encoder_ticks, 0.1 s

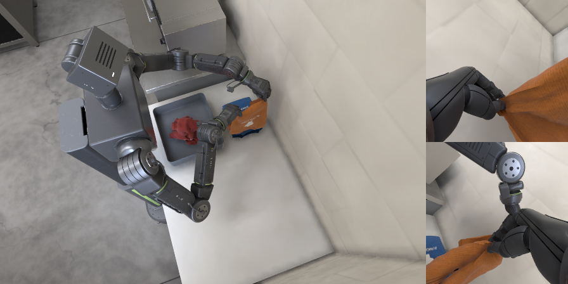R joints 20 28 -41 134 9 -60 20, 464 -11 315, 51 24 -83, 63 55 55, 0, tips 12 32 105, 18 43 106, 3 44 107, -10 39 102, -24 40 92. L joints 51 25 -49 95 45 -51 -2, 615 14 313, 37 -17 -91, -57 73 -37, 0, tips 13 -34 103, 19 -44 106, 3 -37 105, -10 -38 102, -23 -40 92. Torso joints 864. Base. Camera 260 -494 1208, 8 39 -92, 95 -30 -5
2270,2363,1581,3573,2146,1367,2280,0,12,32,105,18,43,106,3,44,107,-10,39,102,-24,40,92,2625,2333,1486,3127,2563,1465,2027,0,13,-34,103,19,-44,106,3,-37,105,-10,-38,102,-23,-40,92,864,0,0,2048

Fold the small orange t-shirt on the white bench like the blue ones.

2268,2367,1584,3575,2149,1371,2280,0,21,81,67,15,15,88,5,26,96,-10,38,102,-23,40,92,2626,2330,1485,3127,2559,1462,2030,0,21,-75,71,13,-13,86,5,-24,96,-10,-38,102,-23,-40,92,864,0,4,2060
